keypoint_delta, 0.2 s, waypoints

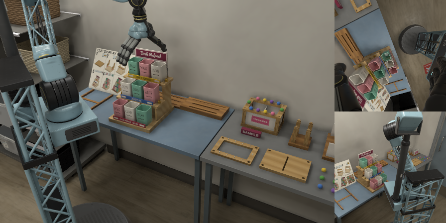R -133 543 1400, 1 100 -1, -83 0 -56, 152, tips 0 -120 156, 30 118 160, 0 119 160, -30 119 160. Base. Camera 1020, -2 52 85, 100 3 0

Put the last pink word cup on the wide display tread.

done
